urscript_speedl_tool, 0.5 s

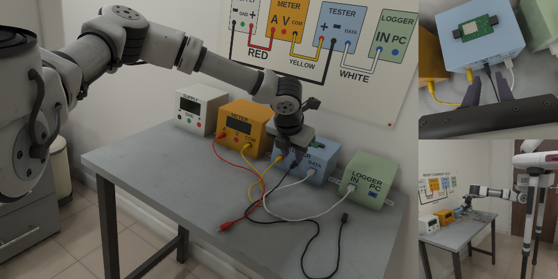R 261 413 751, 33 86 38, 75 1 -67, 30. Base. Camera 500, 4 46 89, 100 -9 0

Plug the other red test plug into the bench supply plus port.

speedl(in_tool([-0.079, -0.004, -0.051, -0.56, 0.00, 0.97]), a=5)
rq_move(186)
set_base([0.000, 0.000, 0.000])
